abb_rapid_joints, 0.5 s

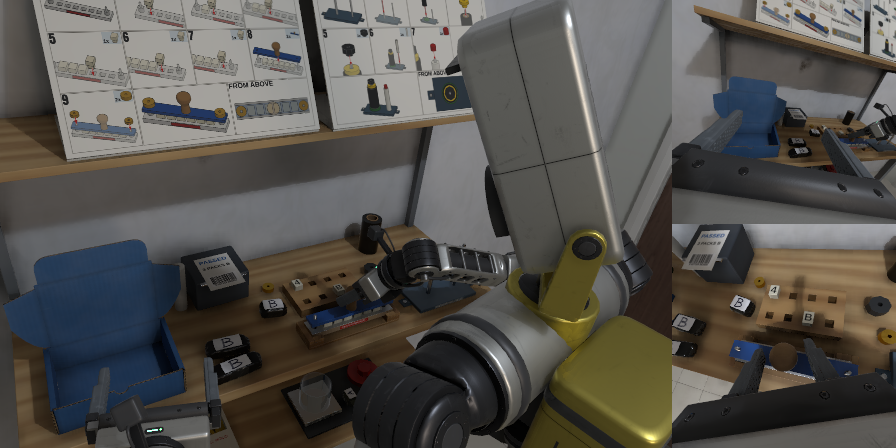R joints 37 37 -56 126 -160 87 55, 447 -108 87, 63 12 -76, 19 -98 0, 55. L joints -21 17 62 136 102 -70 137, 326 359 262, 89 -44 -7, -45 -89 -4, 110. Torso joints 382. Base. Camera -123 526 774, 60 -60 -52, -66 -75 9
T_ROB_R: MoveAbsJ [36.9,37.0,-56.3,126.4,-159.8,86.7,54.9], vmax, fine, tool0;
T_ROB_R: g_MoveTo 54.5;
T_ROB_L: MoveAbsJ [-21.3,17.2,61.7,135.5,101.9,-70.1,136.9], vmax, fine, tool0;
T_ROB_L: g_MoveTo 110.0;
Set_torso [381.6];
Set_base [0.0,0.0,0.0];

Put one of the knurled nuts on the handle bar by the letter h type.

T_ROB_R: MoveAbsJ [44.6,33.9,-54.1,116.0,-148.6,80.2,41.8], vmax, fine, tool0;
T_ROB_R: g_MoveTo 43.5;
Set_base [-0.2,0.1,0.0];
